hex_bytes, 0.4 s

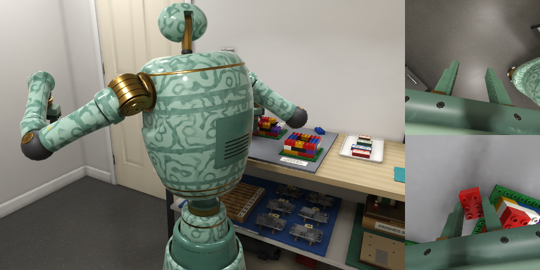R 256 512 1467, 0 100 0, -5 0 100, 30. L -618 404 1136, -18 97 18, 98 17 7, 45. Base. Camera 571, 0 35 94, 100 1 0

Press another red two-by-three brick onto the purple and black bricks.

5A582254280581BB58FFF800800800800800800964800800800
